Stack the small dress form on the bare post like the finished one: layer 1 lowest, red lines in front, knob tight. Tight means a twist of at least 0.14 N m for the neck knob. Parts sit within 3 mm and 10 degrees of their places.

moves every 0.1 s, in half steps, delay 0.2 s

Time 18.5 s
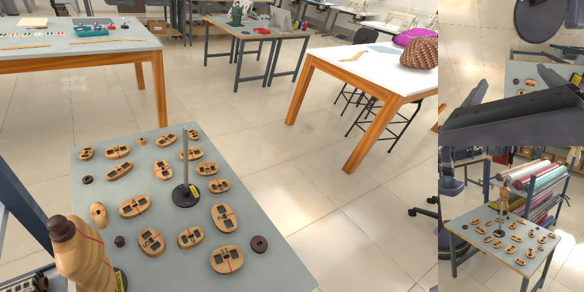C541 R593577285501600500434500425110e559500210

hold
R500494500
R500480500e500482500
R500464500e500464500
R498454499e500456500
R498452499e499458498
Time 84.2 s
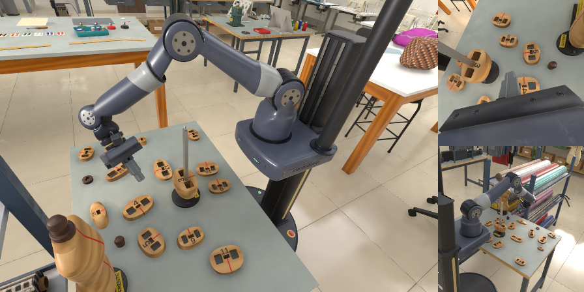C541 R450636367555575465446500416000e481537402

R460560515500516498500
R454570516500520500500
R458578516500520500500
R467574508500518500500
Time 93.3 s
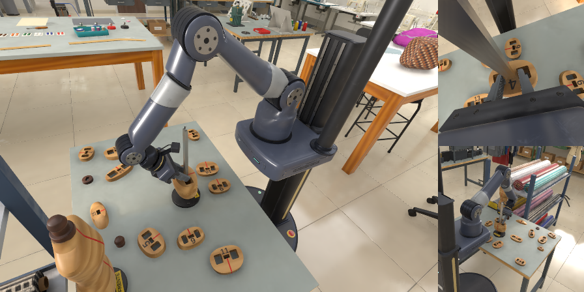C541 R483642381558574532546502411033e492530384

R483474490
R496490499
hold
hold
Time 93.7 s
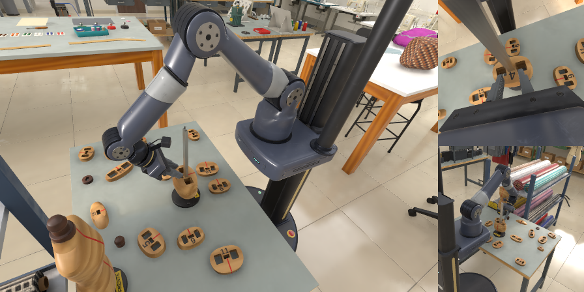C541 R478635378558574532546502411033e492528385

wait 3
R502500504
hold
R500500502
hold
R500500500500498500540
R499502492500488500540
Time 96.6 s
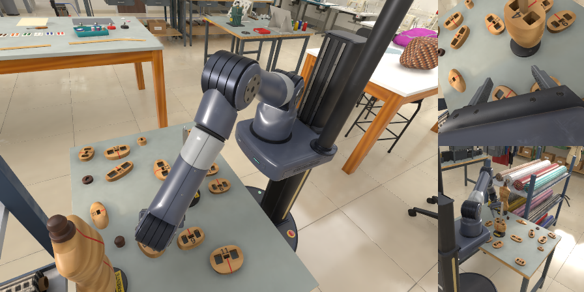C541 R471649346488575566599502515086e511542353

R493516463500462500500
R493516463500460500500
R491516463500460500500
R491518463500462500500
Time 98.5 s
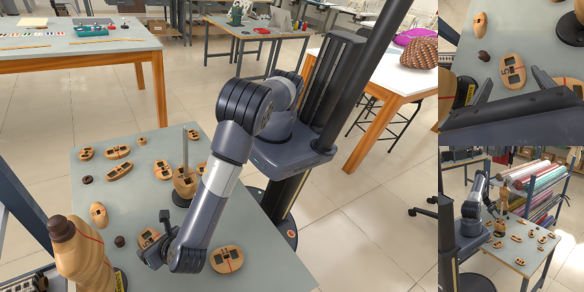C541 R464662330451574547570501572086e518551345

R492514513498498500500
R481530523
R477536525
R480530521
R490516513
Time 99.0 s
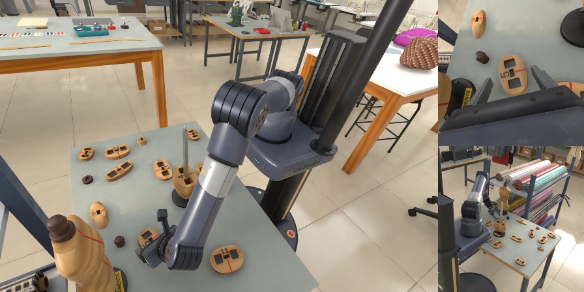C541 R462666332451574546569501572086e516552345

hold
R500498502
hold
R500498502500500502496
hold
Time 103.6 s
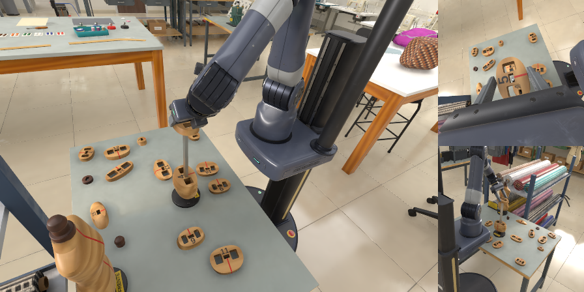C541 R483586383467574559589502546069e543489398

hold
R500500500
hold
R500500500
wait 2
R500500502
R500504502
R500510502
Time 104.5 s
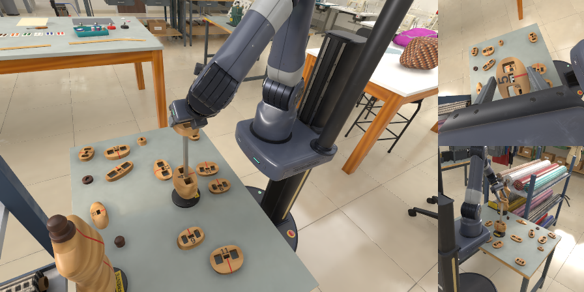C541 R483586382467574559589502546069e543489398

R498510502
R498510502498500502500
R500510502
R502510502
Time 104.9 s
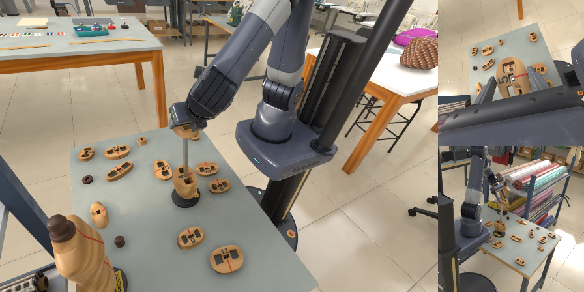C541 R483588382467574559588502547069e542489397

R500510502
R500510502
R500510502
R500508502
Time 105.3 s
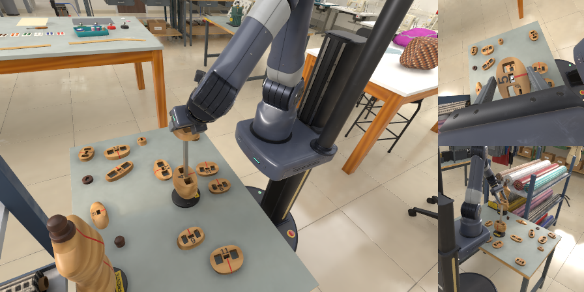C541 R483591382467574559589503546069e541490395

hold
hold
hold
R500524502
R500552502
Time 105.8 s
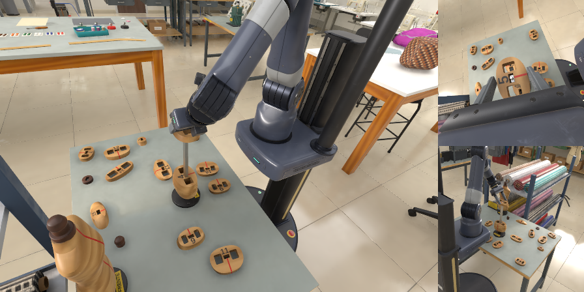C541 R483592382467574559588503547069e541490395

R498578500
R500594500500500500500
R500604500
R500604500
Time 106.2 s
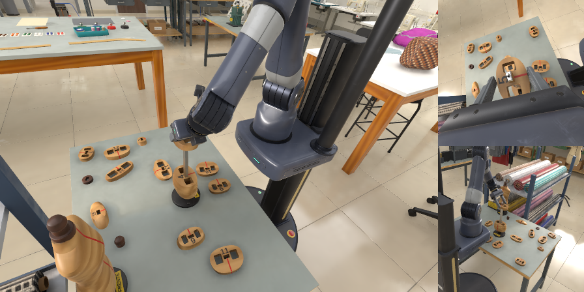C541 R483602382467574559588503547069e536494389

R500602500
R500600500
R500582502
R500562502
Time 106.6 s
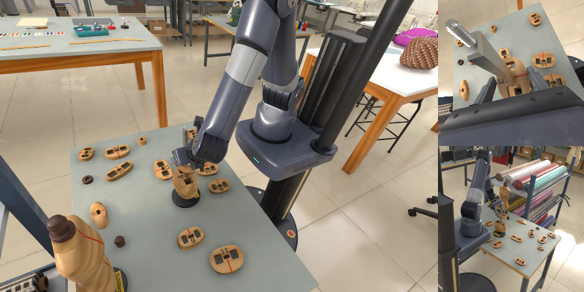C541 R482626382467573559588503547069e524506375

R500536502
R500518500
hold
hold
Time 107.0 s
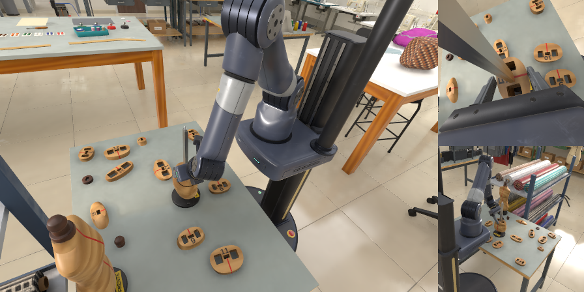C541 R482640382466574559588503547069e518516367

R500500502
hold
R498500502500500500517
hold
hold
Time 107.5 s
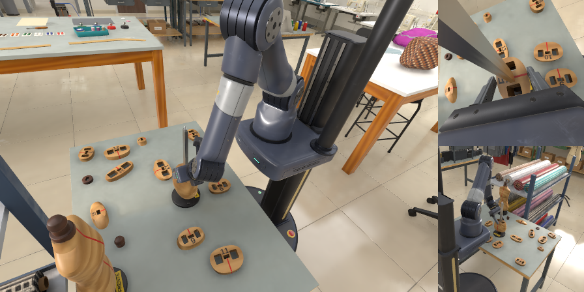C541 R482641382467574559588503547070e517517366

hold
R502498502
hold
R502494498
R507484489
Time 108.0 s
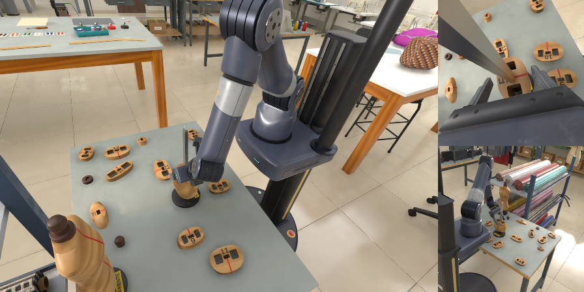C541 R482641382467574559588503547086e517517366

R514472480
R517462474
R517460472
R512474482
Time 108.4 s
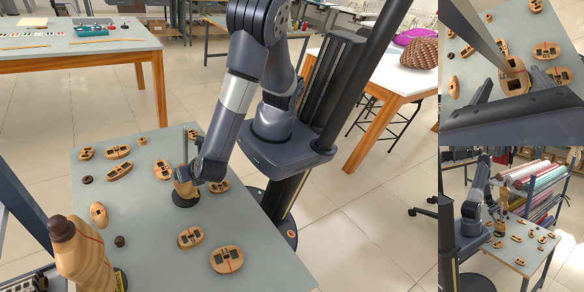C541 R484637378467574559588503547086e520515366

R505490495
hold
hold
R505508477500500500496
R513516448
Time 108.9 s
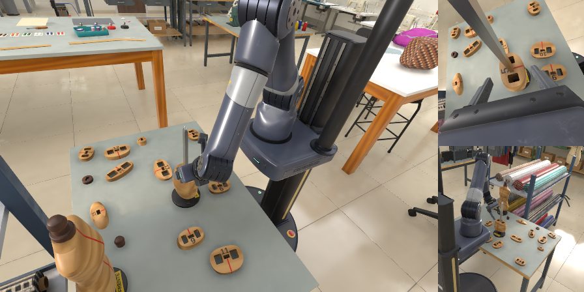C541 R486632375467574559588503547086e525511367

R519528427500500500496
R520538417
R519546415500500498496
R519550415
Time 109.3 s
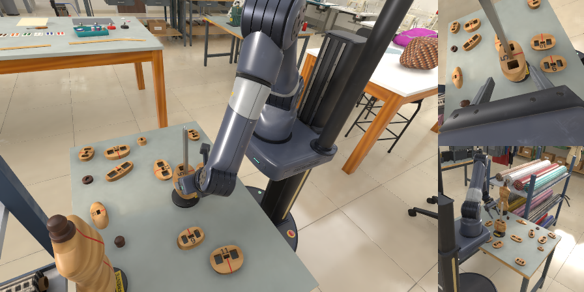C541 R489636365467574559588503547078e526516361

R518554417500498500496
R518554419
R516556421498498498496
R513556430
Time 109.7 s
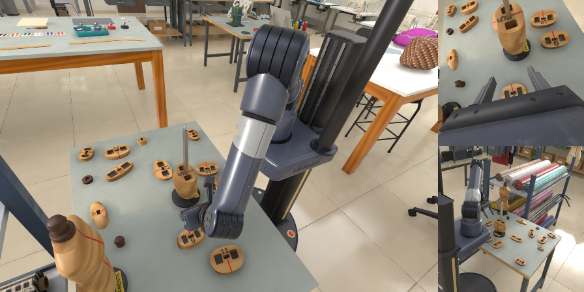C541 R493646345467573559588502547070e529530348

R504550467498500500496
R494542503498500500500
R492522513498498500496
hold
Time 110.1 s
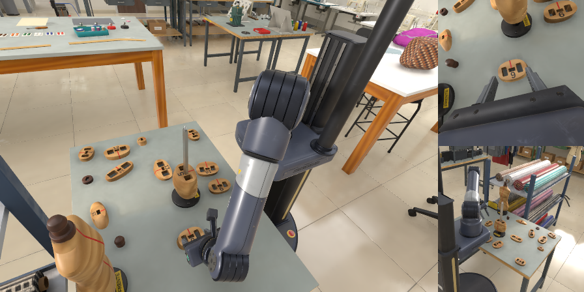C541 R495658332467574559588501547062e531545340

R500500502500500500496
R500500502
R500498502500500500496
hold
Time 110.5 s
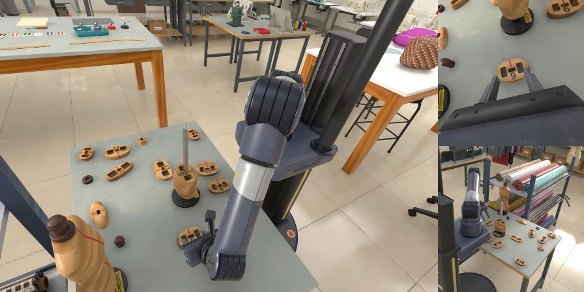C541 R494662333467574558588502548054e530547340

R501498504500500500496
hold
R500498502500500500496
hold
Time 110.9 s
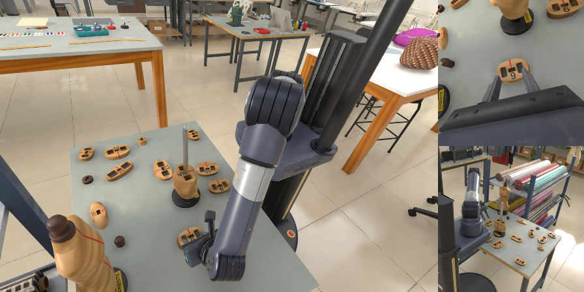C541 R494662333467574559588502548046e530547340

R500500502500500500496
R500500502
R500498502498500500496
R495510511
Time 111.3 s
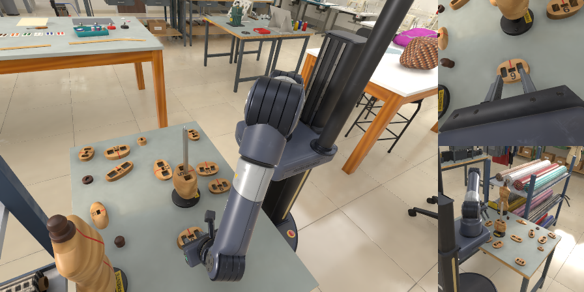C541 R494662333467574559588501548038e530547340

R489526524500500500500
R486534530
R488532530
R493522521
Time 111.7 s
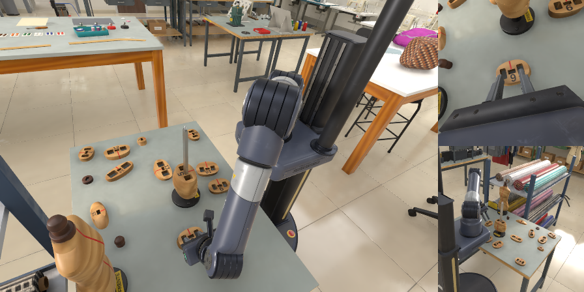C541 R493665335467574558588502548034e529548340

hold
hold
R500498502
hold
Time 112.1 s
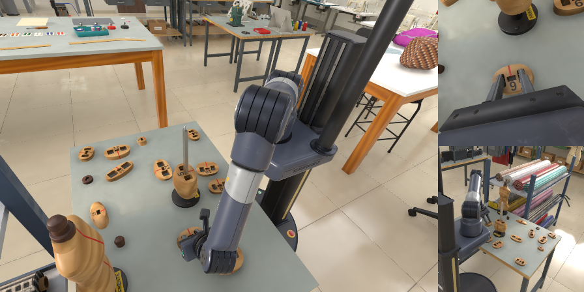C541 R491669339467574559588502548034e526551340

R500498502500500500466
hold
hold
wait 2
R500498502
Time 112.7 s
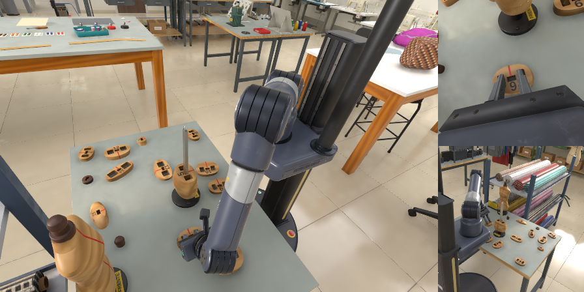C541 R491669339467574559588501548027e526551340

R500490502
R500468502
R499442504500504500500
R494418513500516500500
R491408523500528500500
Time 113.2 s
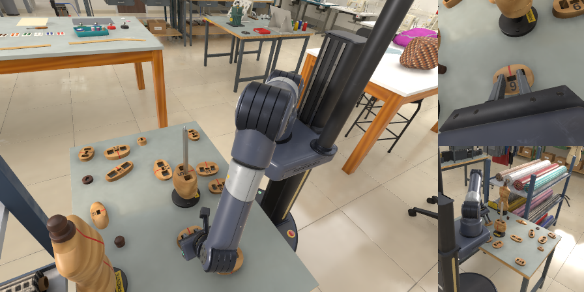C541 R491666339467574559588501548026e527549341

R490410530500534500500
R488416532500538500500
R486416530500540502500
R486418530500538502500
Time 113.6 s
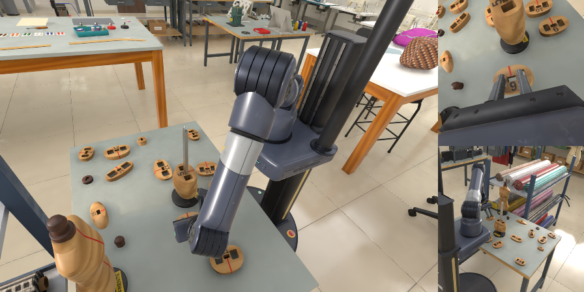C541 R489648343477574563595502532027e524535348

R488418530500538500500
R488418532500538500500
R488418532500538500500
R488420530500538500500
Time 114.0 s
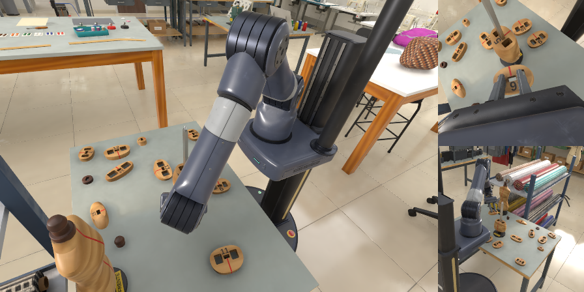C541 R486628350499575566600503499026e519521361

R488420530500538500500
R488420530500538500500
R488420530500538502500
R488418530500538502500
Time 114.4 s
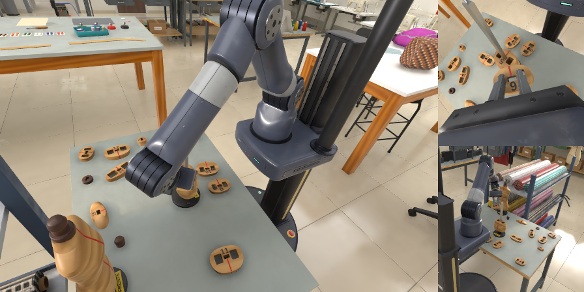C541 R484613356515575564597503474026e517515368

R490420530498538500500
R492424531498538500500
R494430535500538500500
R499440540500538498500
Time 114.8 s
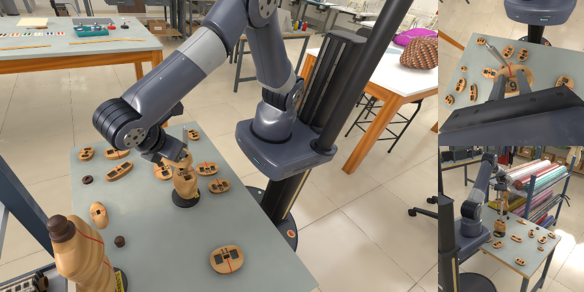C541 R481595362532576556585503447026e516508379

R506452550500538498500
R514466559500538498500
R522484562501538496500
R525502557501534494500
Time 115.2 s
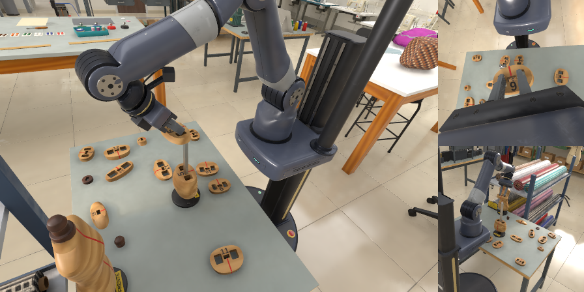C541 R481582371547576544566502425026e516503389

R517524538501520496500
R508534517500508500500
R502522504500502500500
R502506502
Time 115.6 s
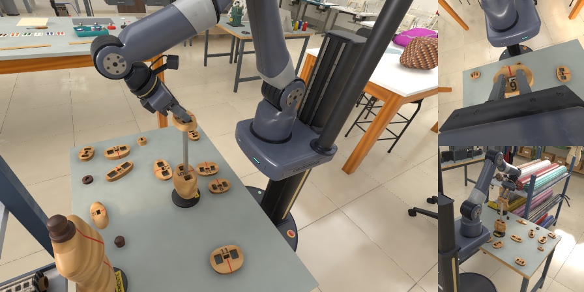C541 R485583382559574532547501412026e517499397

hold
hold
hold
hold
R500502500
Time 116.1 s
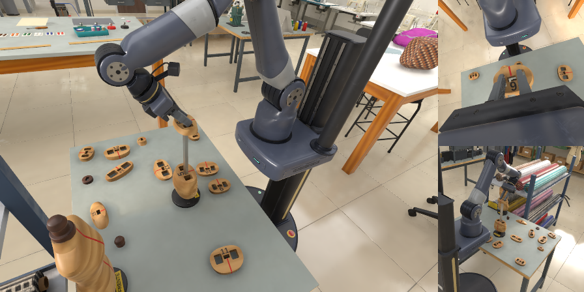C541 R485586383559574532546501411026e516500397

R500506500
R502510500
R502510502
R502510502
R500510502
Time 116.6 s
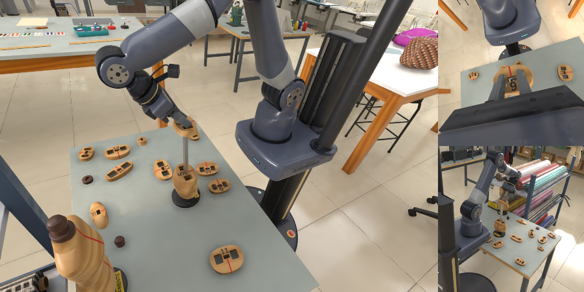C541 R485587382559574532546501411026e515501397

R500512502
R500512502
R500508502
hold
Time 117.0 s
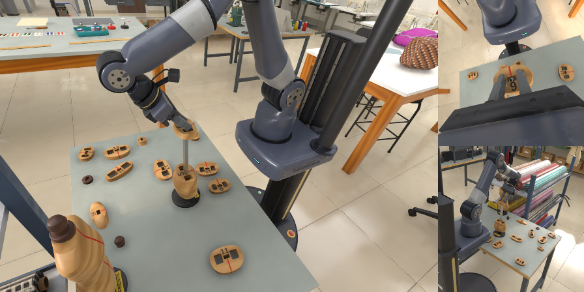C541 R485590382559574532546501411026e514501396

hold
R502522502
R500548502
R500572500
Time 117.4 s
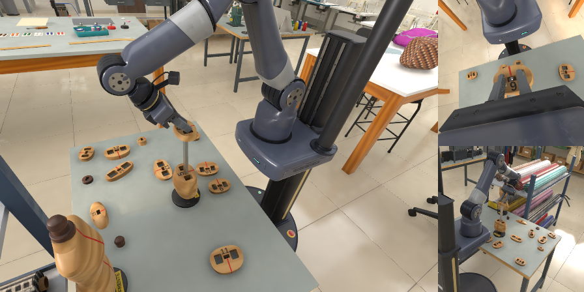C541 R485591382559574532546501411026e514502396

R500588502
R500594502
R500594502
R500596502
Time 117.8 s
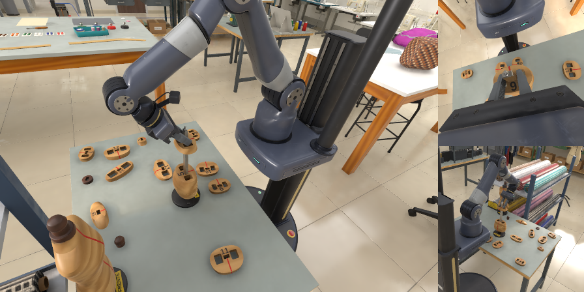C541 R485606382559574532546501411026e507508393

R500592502
R500576500
R500554500
R500532502
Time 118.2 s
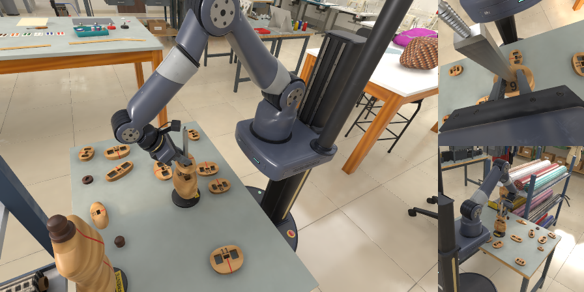C541 R485627382559574532547501411026e498519388

R500516502
hold
hold
hold
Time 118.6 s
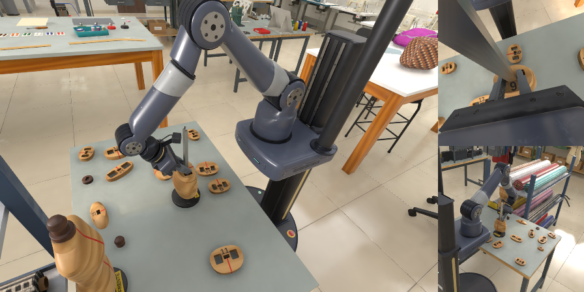C541 R485635382559574532547501412026e495524386

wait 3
R500500502500500500510
R500500502500500500506
R502498502
hold
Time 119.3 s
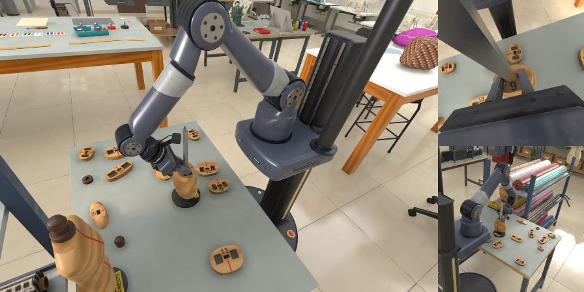C541 R485635382559574532547501412036e494524386

R500496500
R489486495
R478472489
R464456484500506502500
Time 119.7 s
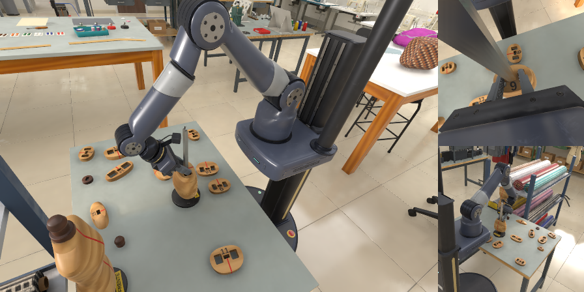C541 R484635382559574532547501412032e495524386

R447446483500512502500
R449462492500522502500
R460488505500532502500
R467504512500536502500
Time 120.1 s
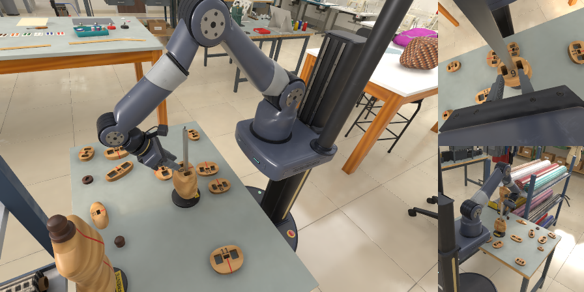C541 R475625378560575528541501409032e495523388

R470510516500538502500
R470512516500538502500
R470512518500538502500
R470514518501538504500
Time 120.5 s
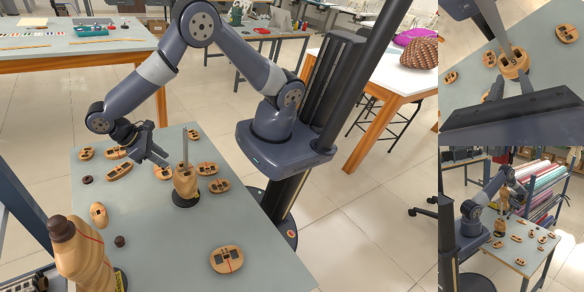C541 R468626381564576511514502401032e490526394

R468512516501538504500
R468512516499538504500
R468512516499538504500
R466512516500538502500
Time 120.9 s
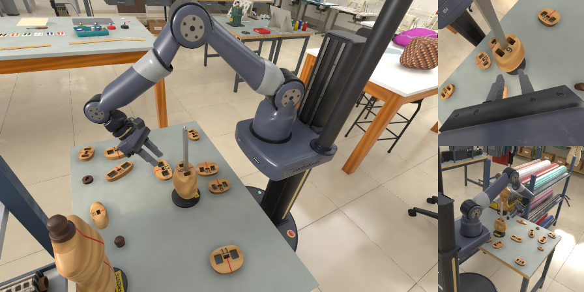C541 R460629384563577493485503401032e486529402

R466512516500538502500
R466512518501538504500
R466512518501538504500
R464512517500538502500
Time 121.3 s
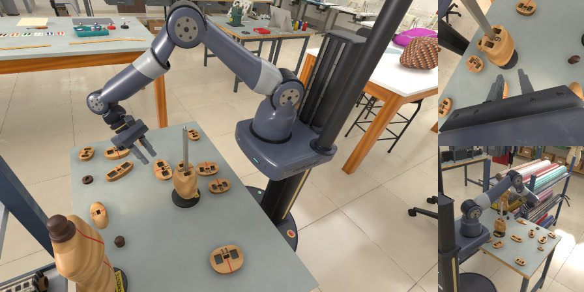C541 R453632388557578475458502409032e483531410

R464512517500538502500
R462512519500538502500
R464512521500538502500
R462512519500538502500
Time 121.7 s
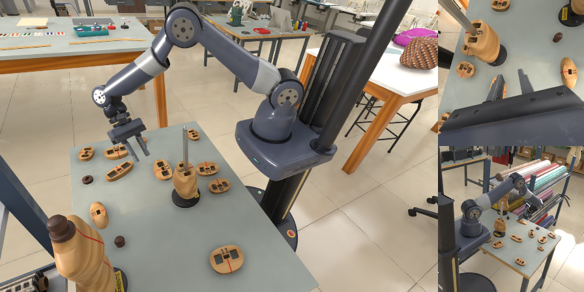C541 R445635392546579460433501426032e481533417

R462512519500538502500
R462512521500538502500
R462510521500536502500
R462510521500536502500
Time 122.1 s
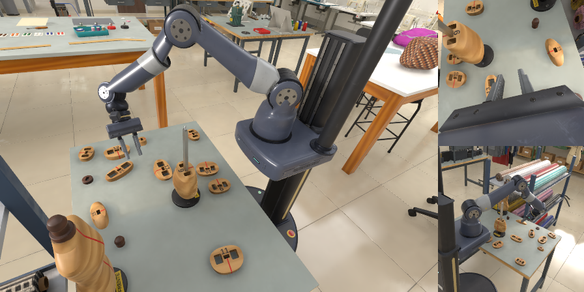C541 R436638396532580449415501448032e480535423

R462512521500538502500
R462512521498538502500
R460512521498538502500
R460512521500538502500
